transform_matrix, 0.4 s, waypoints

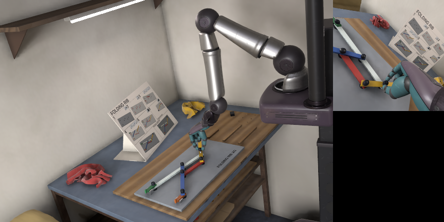R 464 69 834, 0 0 -100, 100 3 0, 4, tips 15 32 124, 16 59 126, 7 44 70, -10 41 62, -22 40 56. Base. Camera -252 1378 1661, 50 -77 -38, -86 -47 -18
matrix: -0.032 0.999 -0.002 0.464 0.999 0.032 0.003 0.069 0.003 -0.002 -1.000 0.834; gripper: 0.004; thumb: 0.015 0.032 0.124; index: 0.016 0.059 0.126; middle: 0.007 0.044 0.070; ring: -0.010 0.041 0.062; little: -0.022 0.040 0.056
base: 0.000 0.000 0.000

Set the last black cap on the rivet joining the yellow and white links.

matrix: -0.032 0.999 -0.026 0.464 0.999 0.032 -0.008 0.068 -0.007 -0.026 -1.000 0.832; gripper: 0.000; thumb: 0.015 0.036 0.124; index: 0.016 0.055 0.125; little: -0.021 0.040 0.057
